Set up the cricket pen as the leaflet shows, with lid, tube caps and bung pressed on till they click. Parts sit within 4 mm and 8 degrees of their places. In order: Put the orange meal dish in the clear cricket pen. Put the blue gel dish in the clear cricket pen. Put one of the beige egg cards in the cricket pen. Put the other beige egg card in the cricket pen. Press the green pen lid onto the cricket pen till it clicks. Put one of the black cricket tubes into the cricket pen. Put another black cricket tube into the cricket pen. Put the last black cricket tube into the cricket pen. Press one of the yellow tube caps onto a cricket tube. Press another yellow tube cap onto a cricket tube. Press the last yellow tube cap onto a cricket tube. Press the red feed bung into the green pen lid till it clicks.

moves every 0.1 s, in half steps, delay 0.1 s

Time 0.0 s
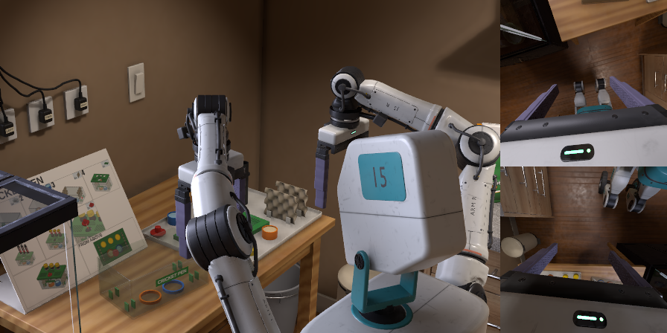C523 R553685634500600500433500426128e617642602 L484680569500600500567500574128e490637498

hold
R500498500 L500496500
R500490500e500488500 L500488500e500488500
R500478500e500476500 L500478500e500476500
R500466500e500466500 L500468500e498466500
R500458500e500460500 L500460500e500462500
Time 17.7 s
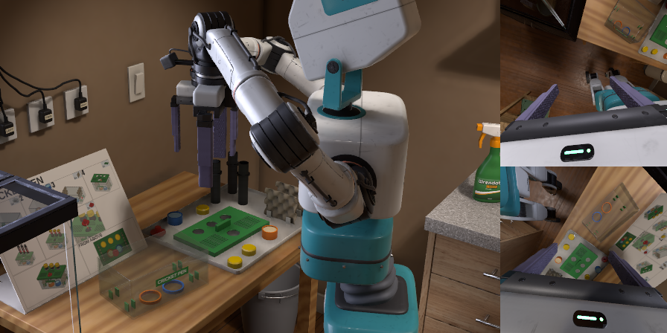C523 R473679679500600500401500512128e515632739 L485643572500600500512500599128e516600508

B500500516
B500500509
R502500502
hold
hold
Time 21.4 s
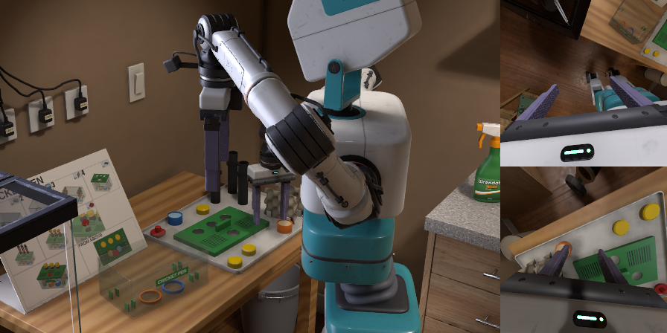C523 R518752731500600500408500461072e580649754 L487643570500600500509500600128e520600507

hold
R500500500
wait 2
R508500506
R517500515500498500500
R529500525500494500500
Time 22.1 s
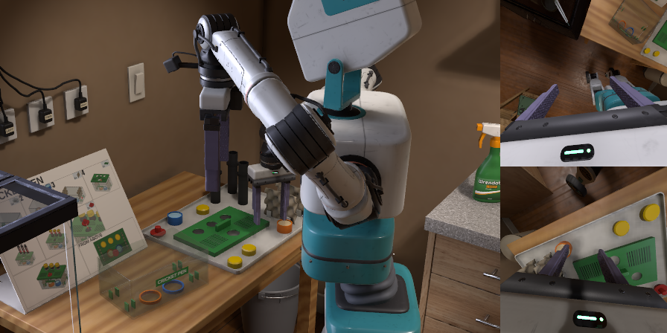C523 R519752732500600500408500461072e581649754 L487643570500600500509500600128e520600507

R538500534500490500500
R537500532500492500500
R529498523500494500500
R519498517500496500500
R512500511500496500492
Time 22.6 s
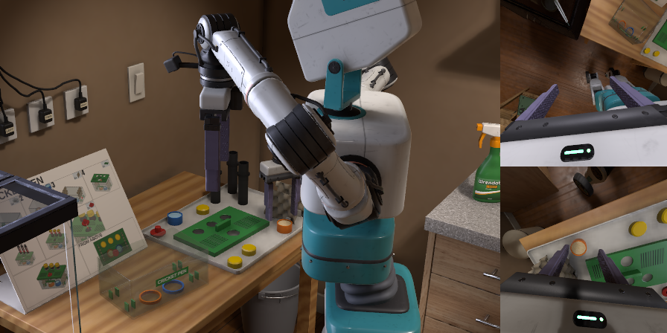C523 R528752739500600500411500454072e592645750 L487643570500600500509500600128e520600507

R508500506
R506500504
hold
hold
hold
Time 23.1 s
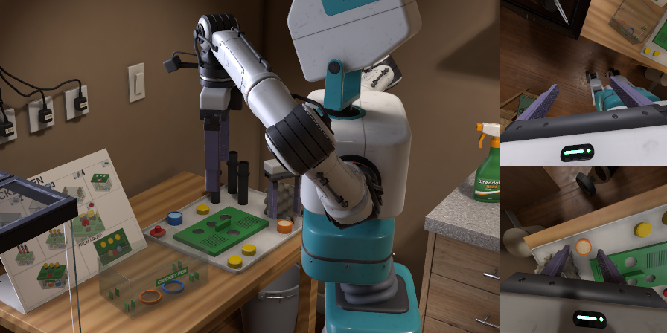C523 R529752741500600500412500453064e593645749 L487643570500600500509500600128e520600507

hold
hold
R500510500
R500522500
R500534500
R500538500e482512509
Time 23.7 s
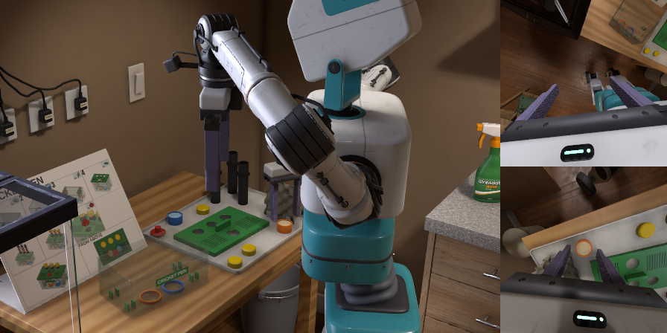C523 R529756741500600500412500453064e590645750 L487643570500600500509500600128e520600507

R500534502
R500524500
R502512500
R500504500
hold
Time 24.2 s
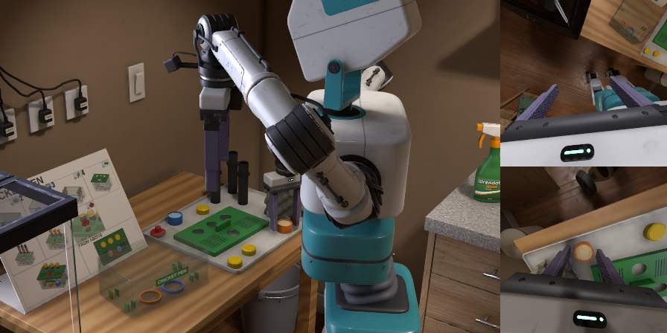C523 R529762741500600500412500453064e587647752 L487643570500600500509500600128e520600507

R500500500500500500475
hold
hold
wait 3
R500500498500500500492
hold
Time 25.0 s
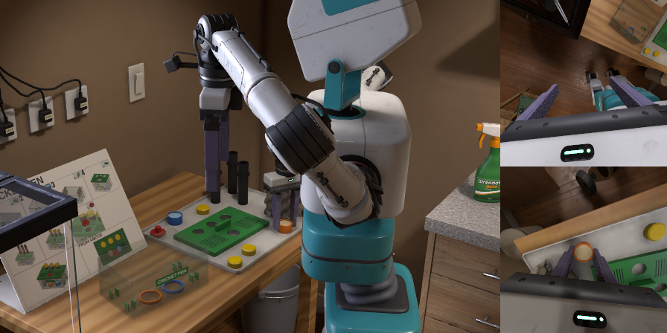C523 R529762741500600500412500453045e587647752 L487643570500600500509500600128e520600507

R500500500
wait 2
R500484500
R498466498
R489440487
R477422475
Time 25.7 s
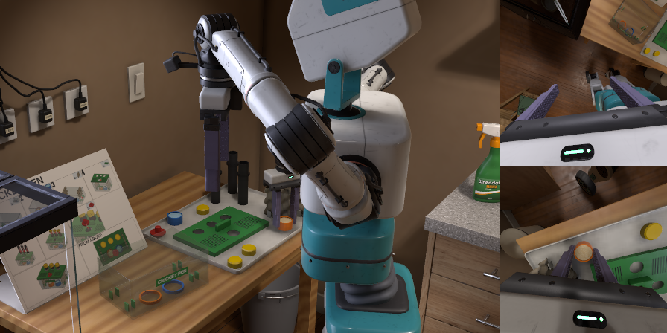C523 R529757740500600500412500453045e590646750 L487643570500600500509500600128e520600507

R460422458e496506502
R445436441e467516516
R433452429e431522525
R427466425
R426476420
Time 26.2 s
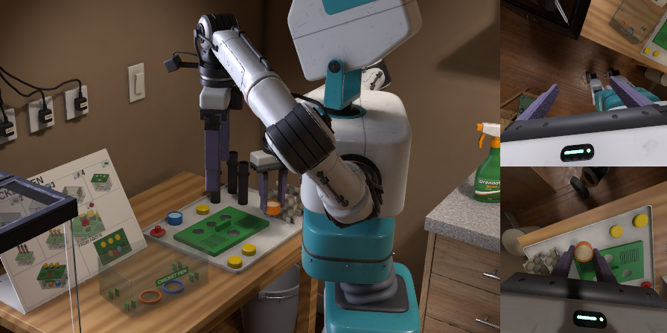C523 R515739726500600500412500453045e578649754 L487644570500600500509500600128e520601507

R424482420
R424486420
R426486420
R424486420
R424486420e379504474
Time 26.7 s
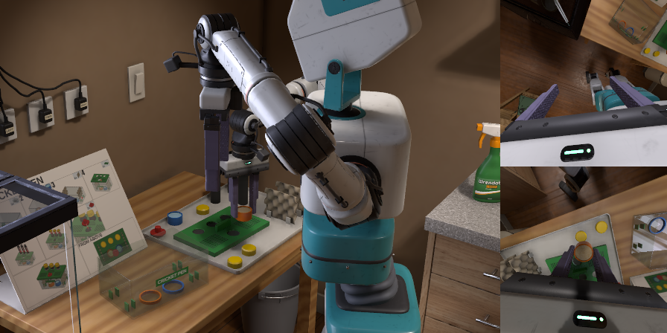C523 R495735704501600500412501453045e544654755 L487643570500600500509500600128e520600507

R426484420e386500465
R426484420e390496455
R426486420e398502447
R424486420e407502442
R426488418e413500436
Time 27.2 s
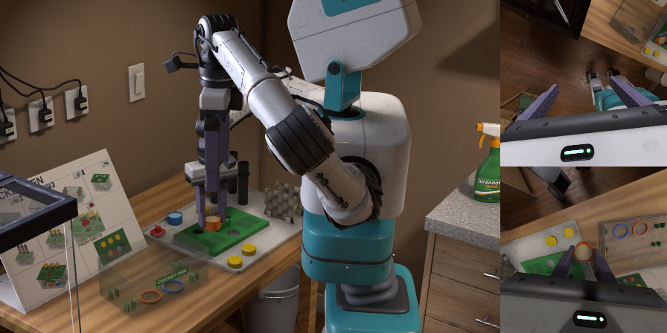C523 R476731685501600501412501453045e519654745 L487643570500600500509500600128e520600507

R426486420e421498432
R426484420e427494427
R424484420
R424488422
R427492425
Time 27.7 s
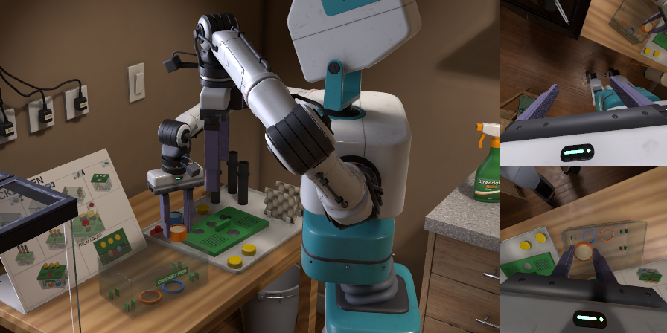C523 R454727660501600500412501453045e493653720 L487643570500600500509500600128e520600507

R441506439
R458520456
R475526477
R488524491
R496518498
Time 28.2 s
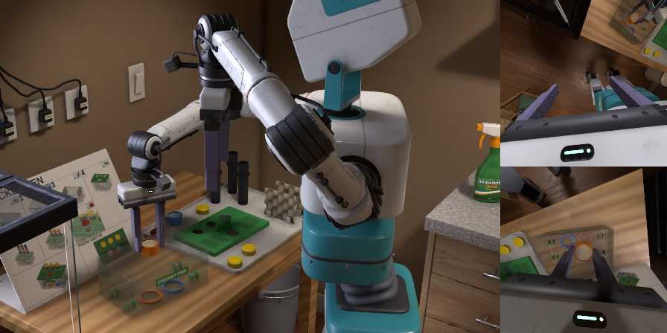C523 R442729648501600500412501453045e487655707 L487643570500600500509500600128e520600507

R500512500
hold
hold
hold
hold
hold
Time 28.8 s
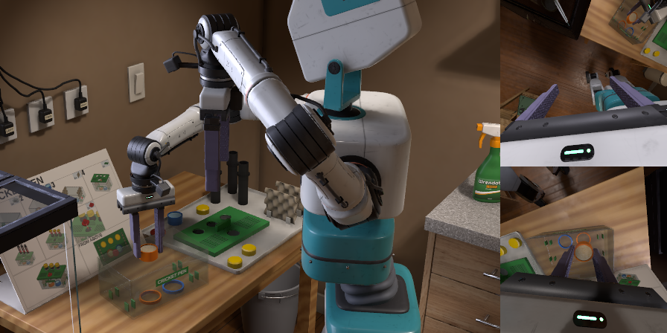C523 R442732648500600500412500453045e487656707 L487643570500600500509500600128e520600507

R500514502
R500532502
R500558502
R500576500
R500586500
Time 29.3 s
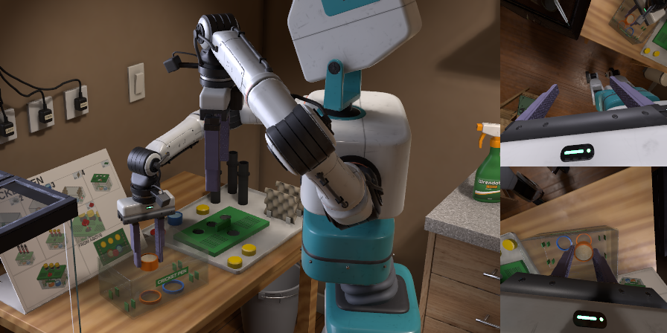C523 R442741648501600500412501453045e487660706 L487643570500600500509500600128e520600507

R500584500
R498568500
R498550500
R500534500
R502522500
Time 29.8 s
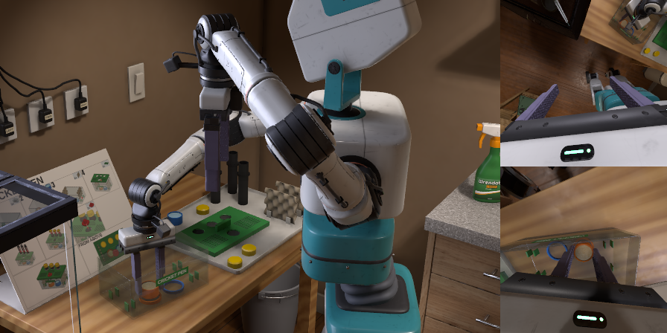C523 R441760648500600500412500453045e488670703 L487643570500600500509500600128e520600507

R500510500
hold
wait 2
R500500500500500500510
hold
hold
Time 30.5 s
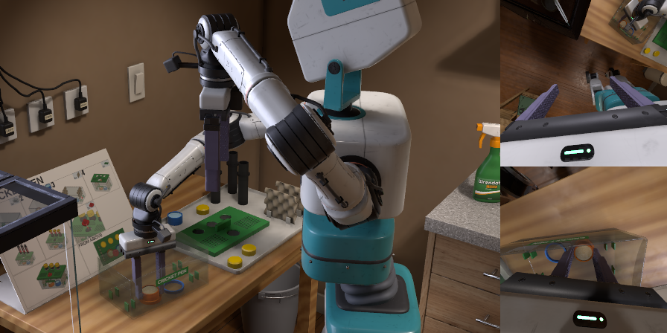C523 R442762648500600500412500453045e488671702 L487643570500600500509500600128e520600507

hold
hold
hold
R500486500
R500466500
R500438504500498500500
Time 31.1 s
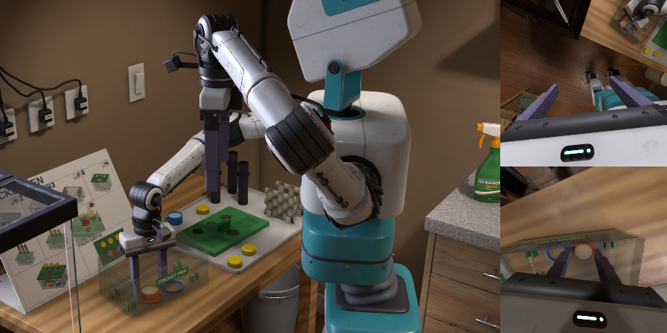C523 R441758648500600500412500453055e488669703 L487643570500600500509500600128e520600507

R502416510500496500500
R503406526500496500500
R504408544500494498500
R503424566500492498500
R504444584500492498500
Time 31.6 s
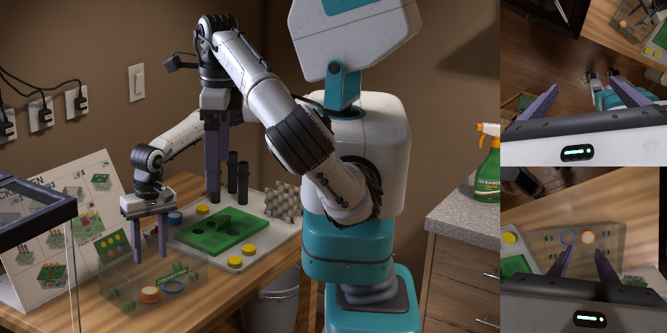C523 R442737655500600500414500449055e489660711 L487643570500600500509500600128e520600507

R505468598500494500500
R507488604500494500500
R507504606500492498500
R507512606500492498517
R507514606502492500500
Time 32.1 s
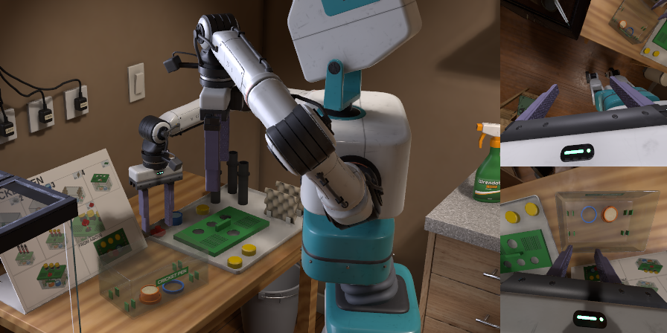C523 R444732683500600499418500443055e500655729 L487643570500600500509500600128e520600507

R507514608502492500500
R507514608502492498500e544498538
R505514606500492500500e537492532
R505514604500492500500e535498528
R507514606502494500500e533506524
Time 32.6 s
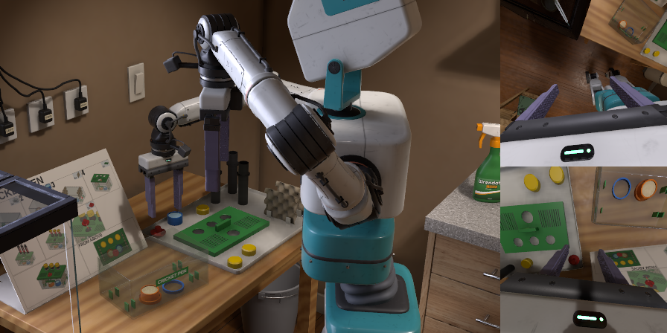C523 R445736712500600499422500437072e512655741 L487644570500600500509500600128e520600507

R507516606502494500500e529504519
R507520606500494500500
R505526602500494500500
R506534596502494500500
R503542572
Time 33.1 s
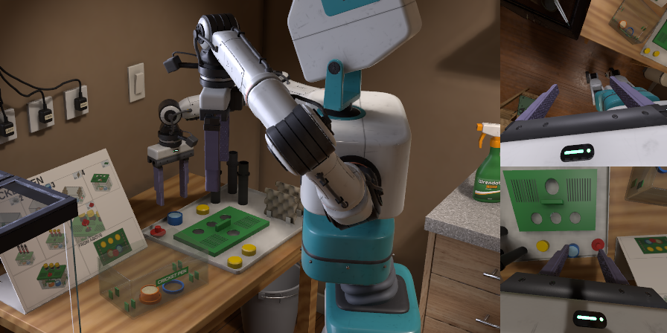C523 R447742743500600499427500432072e520658746 L487643570500600500509500600128e520600507

R502544548
R501536524
R500526510
R500516504
R500510502
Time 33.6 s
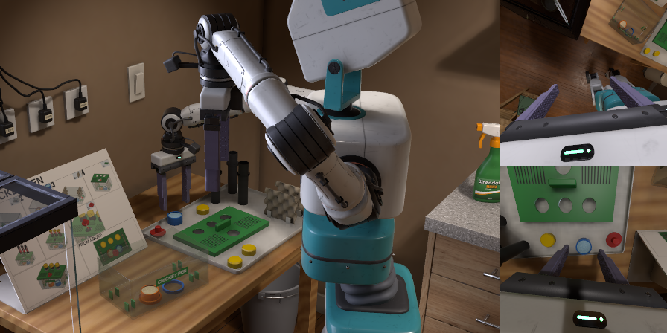C523 R448751750500600500427500432072e519661745 L487643570500600500509500600128e520600507

hold
hold
R500500498
hold
hold
hold
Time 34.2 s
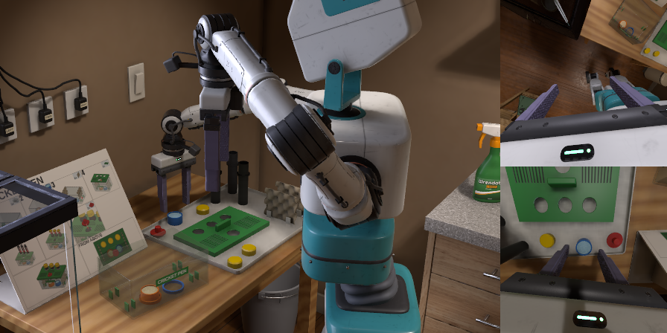C523 R448752750500600500427500432072e519662745 L487643570500600500509500600128e520600507

R500510500
R500522500
R500534498
R500538498
R498534500
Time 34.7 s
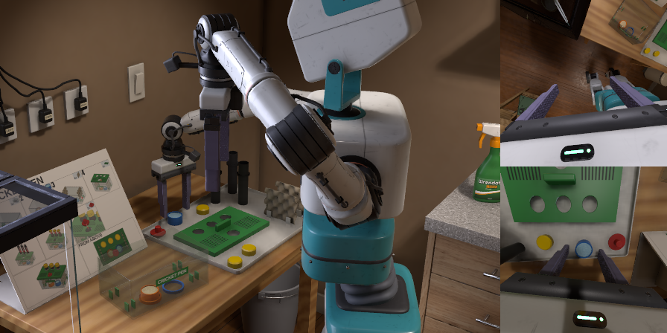C523 R448757750500600500427500432072e518663744 L487643570500600500509500600128e520600507

R500526500
hold
R500504500
hold
R500500500500500500467
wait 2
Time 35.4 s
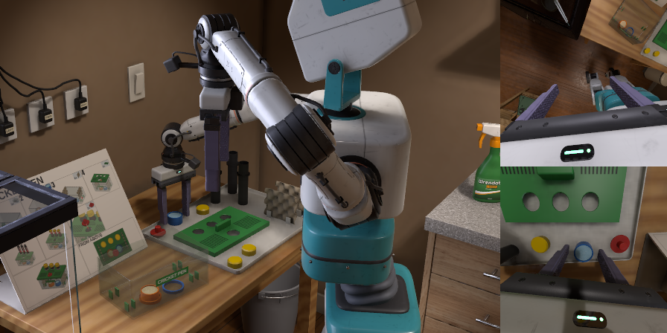C523 R447762750500600500427500432072e517666742 L487643570500600500509500600128e520600507

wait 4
R500500500500500500492
hold
hold
R500486500
R500466498
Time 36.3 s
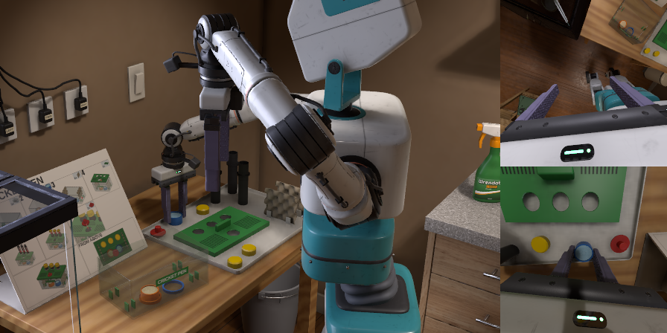C523 R448761750500600500427500432045e517666742 L487643570500600500509500600128e520600507

R500436490
R501414480
R504408462
R507416440
R508434420e508468506
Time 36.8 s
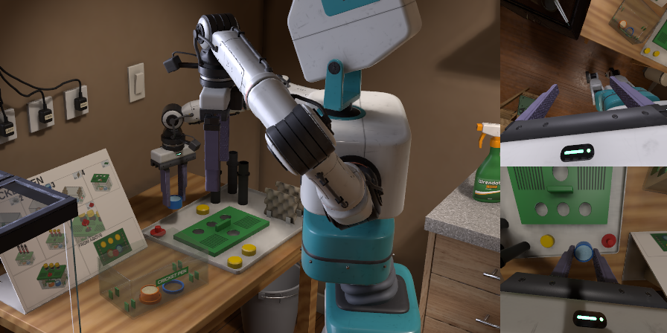C523 R448744745500600500427500432045e521659746 L487643570500600500509500600128e520600507

R508450406
R509468396
R507482390
R507490388
R509494390
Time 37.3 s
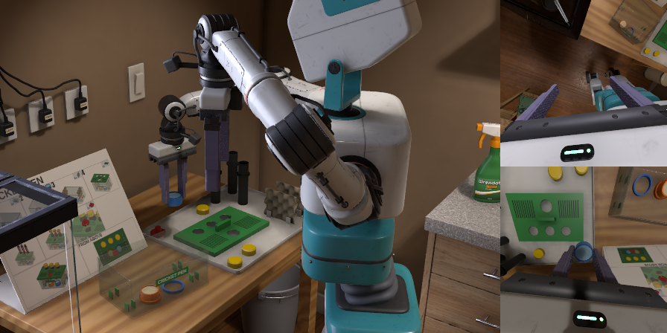C523 R450731717500600501427501432045e518654745 L487643570500600500509500600128e520600507

R509494392
R509494390
R509494390e454492464
R509494390e454496460
R509492390e452502454
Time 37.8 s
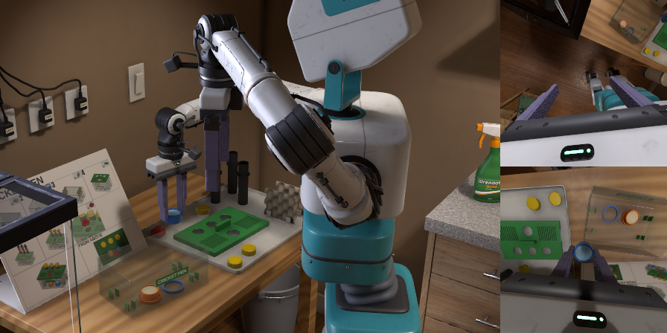C523 R453730687500600501427501432045e506653736 L487643570500600500509500600128e520600507

R509494394e452502450
R508500410e458502452
R505504428e470502463
R502508452
R501512474
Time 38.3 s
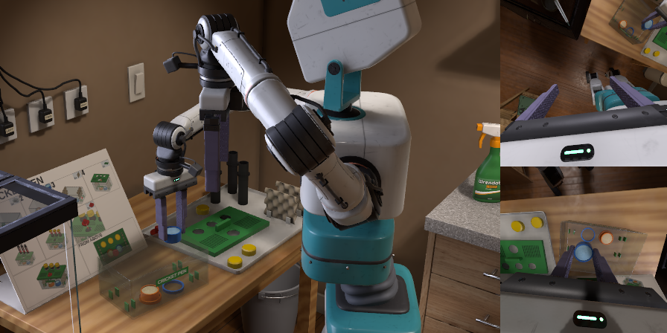C523 R455729664500600501427501432045e497654725 L487643570500600500509500600128e520601507

R501512488
R500510496
hold
hold
hold
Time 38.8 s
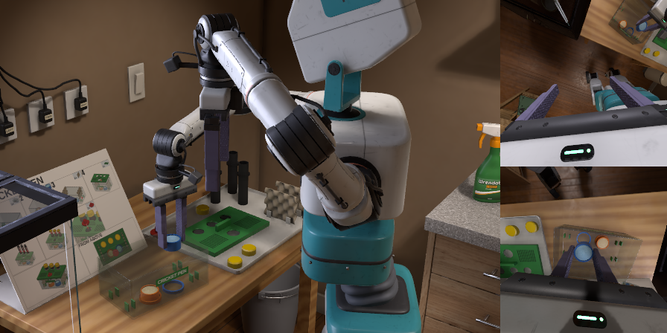C523 R455732660500600500427500432045e495655723 L487643570500600500509500600128e520601507

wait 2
R500514500
R500532500
R500558498
R500576500
R500586500
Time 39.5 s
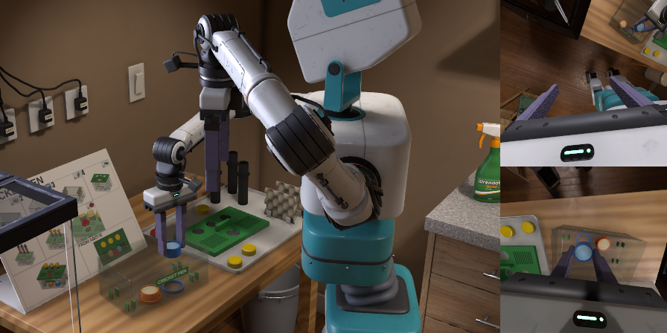C523 R455741660501600500427501432045e495661721 L487643570500600500509500600128e520601507

R500584500
R500568500
R500552500
R500534500
R500520500
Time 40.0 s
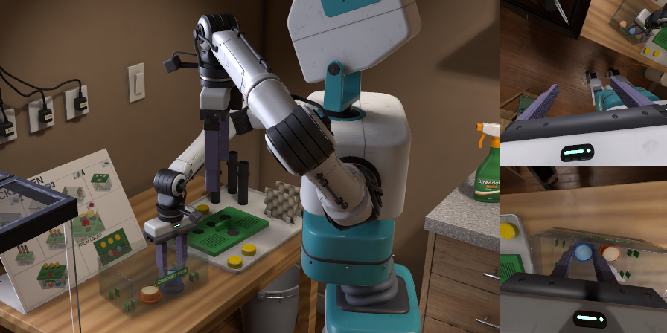C523 R455760660500600500427501432045e495669719 L487643570500600500509500600128e520601507

R500510500
hold
hold
R500500500500500500510
hold
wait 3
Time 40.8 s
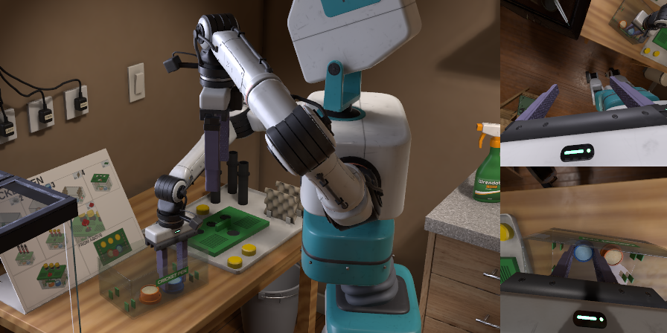C523 R455762660500600500427500432049e495670719 L487643570500600500509500600128e520601507

hold
hold
hold
R500486500
R500468500
R500442500
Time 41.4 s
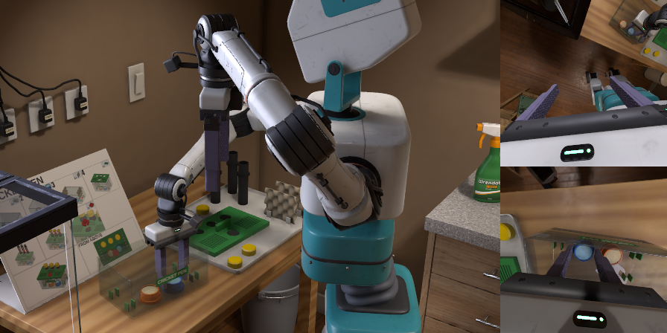C523 R455759660500600500427500432055e495669719 L487643570500600500509500600128e520601507

R500422500500502500500
R502414502500506500500
R508418510500512498500
R523424531500520498500
R540434552500526500500
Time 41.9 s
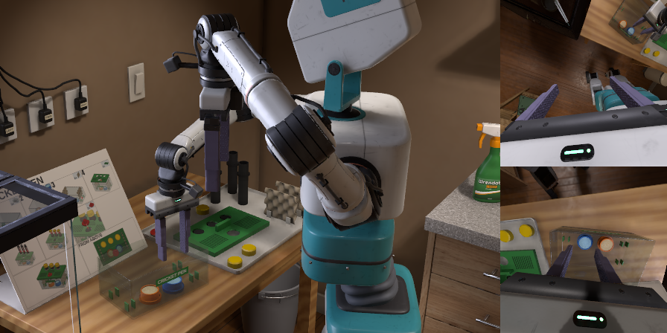C523 R456739662500600500423500437055e496660723 L487643570500600500509500600128e520601507

R553460571500530500500e559472571
R560484581500532498500
R562498585500534498500
R564502587500534498500
R564502587500534498500
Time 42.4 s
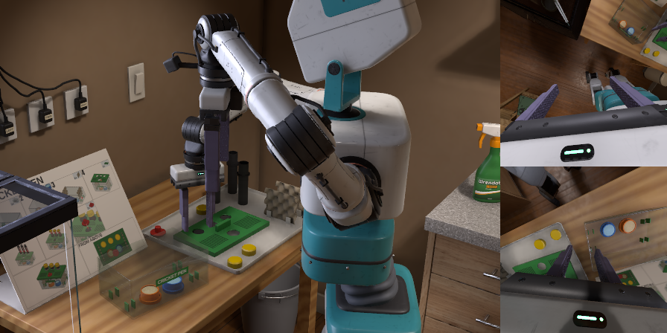C523 R473731685499600500406499465055e518654745 L487643570500600500509500600128e520601507

R564502587500536498500
R562502585500536498500
R562500585502536498540
R562500585502536498540
R562500583500536500540
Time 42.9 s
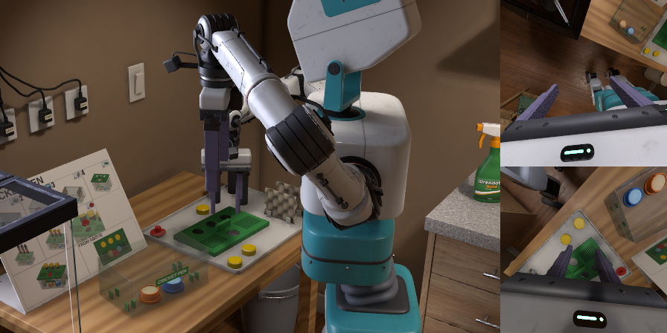C523 R488731706500600500400500496055e541653755 L487643570500600500509500600128e520601507

R562502585500538500540
R562502585500536498540
R562500585500534498540
R562500587502534498533
R562500587502534498500e591492476 Le500498500
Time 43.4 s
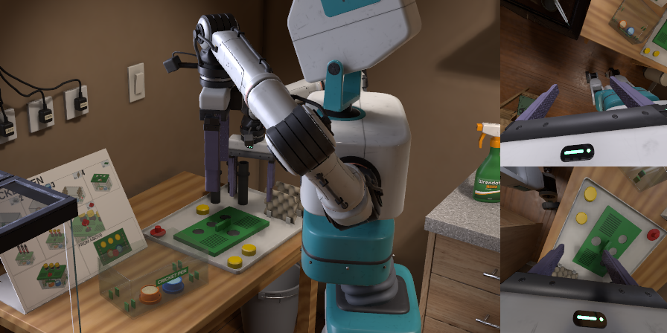C523 R507731731500600499405500533095e578649755 L487643570500600500509500600128e520601507

R564502587500532500500e585496472
R562502585500530500500e573498471
R560502579502526498500
R549504566502520500500
R536508552502514500500
